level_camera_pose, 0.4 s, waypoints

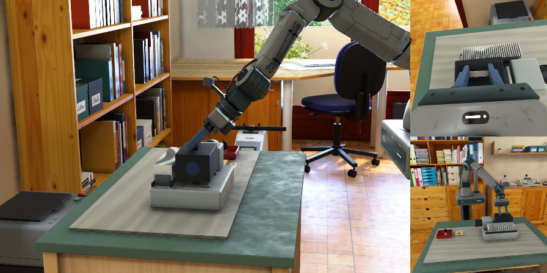R -36 406 1627, -69 71 13, 19 0 98, 43. Camera 1317, 0 23 97, 100 1 0
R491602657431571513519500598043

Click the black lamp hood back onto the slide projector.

R491602657431571513519500598033
